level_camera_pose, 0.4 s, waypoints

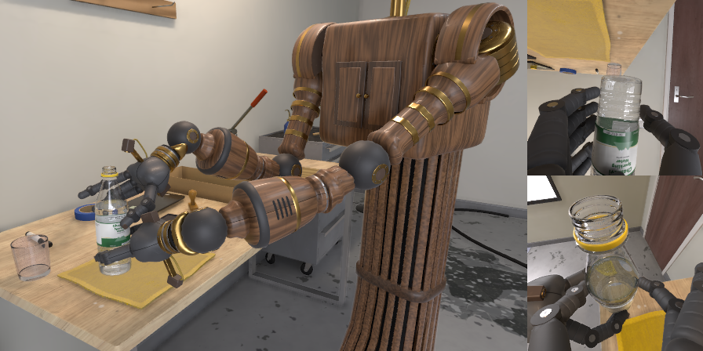R -291 274 699, -48 56 -68, -82 0 58, 62, tips 0 -42 145, 23 102 129, 0 38 146, -23 103 129. L -284 341 691, -81 37 46, -49 0 -87, 54, tips 0 41 145, 23 -29 147, 0 -30 146, -23 -31 146. Camera 499, 0 26 97, 100 -1 0
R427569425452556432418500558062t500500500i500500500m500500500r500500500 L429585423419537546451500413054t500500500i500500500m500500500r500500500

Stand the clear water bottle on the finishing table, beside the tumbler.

R427569425452556432418501558043t500508499i500496503m500487498r500496503 L429585423419537546451500413039t500487498i500504499m500507499r500508499
